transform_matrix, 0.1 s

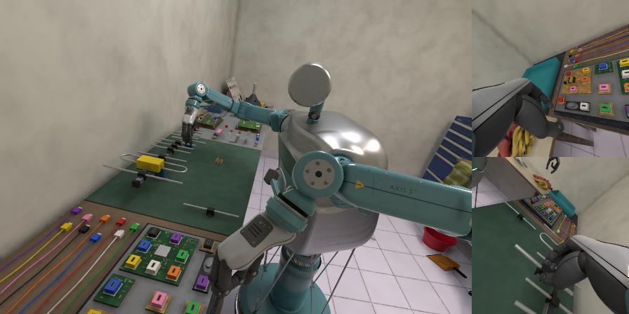R 531 -283 950, 0 1 -100, 29 96 1, 12, tips 15 34 124, 24 61 125, 7 61 125. L 385 471 1016, 0 0 -100, -86 -50 0, 21, tips 15 -22 124, 15 -72 125, 7 -43 74. Base. Camera 451 733 1376, -12 -89 -44, -99 7 14
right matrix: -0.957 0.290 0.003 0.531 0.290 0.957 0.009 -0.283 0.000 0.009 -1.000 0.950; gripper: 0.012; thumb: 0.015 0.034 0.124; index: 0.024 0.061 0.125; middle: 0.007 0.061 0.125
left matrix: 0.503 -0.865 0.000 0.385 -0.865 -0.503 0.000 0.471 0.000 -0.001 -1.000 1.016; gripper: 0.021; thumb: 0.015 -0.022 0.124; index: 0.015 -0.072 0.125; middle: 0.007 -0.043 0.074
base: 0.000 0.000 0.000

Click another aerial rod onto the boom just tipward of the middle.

right matrix: -0.958 0.286 0.003 0.547 0.286 0.958 0.003 -0.339 -0.002 0.003 -1.000 0.948; gripper: 0.000; thumb: 0.018 0.055 0.116; index: 0.022 0.049 0.121; middle: 0.006 0.050 0.120
left matrix: 0.503 -0.864 0.000 0.385 -0.864 -0.503 0.000 0.471 0.000 0.000 -1.000 1.016; index: 0.015 -0.072 0.126
